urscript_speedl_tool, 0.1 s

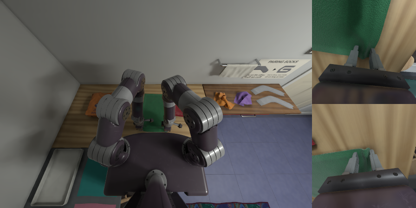R 87 842 255, 0 100 0, -9 0 -100, 35. L -118 842 263, 0 100 0, -8 0 -100, 35. Base. Head 0 60. Camera 1658, 0 87 50, 100 0 0

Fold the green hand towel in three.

speedl(in_tool([-0.001, -0.011, -0.001, 0.03, 0.00, 0.00]), a=5) # right
rq_move(168) # right
speedl(in_tool([0.000, -0.008, 0.000, 0.00, 0.00, 0.00]), a=5) # left
rq_move(168) # left
set_base([0.000, 0.000, 0.00])
set_head([0.00, 0.00])
